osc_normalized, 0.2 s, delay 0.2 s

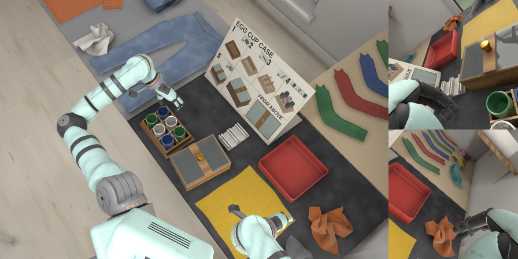R 405 9 277, 0 0 -100, 100 0 0, 81, tips 13 -10 103, 18 89 104, 3 90 105. L 308 542 166, 0 1 -100, -73 68 1, 49, tips 13 -9 105, 18 -70 105, 4 -71 105. Base. Camera 150 -54 1228, 17 40 -90, 92 -40 0

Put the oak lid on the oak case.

[0.000, 0.000, 0.000, 0.000, 0.000, 0.000, -1.00, 0.000, 0.000, 0.000, 0.000, 0.000, 0.000, 0.000, 0.000, 0.000, 0.030, -0.165, -0.012, -0.010, 0.000, -0.109, -0.19, 0.004, -0.008, 0.000, 0.000, 0.000, 0.000, 0.000, 0.000, 0.000, 0.000, 0.000, 0.000]
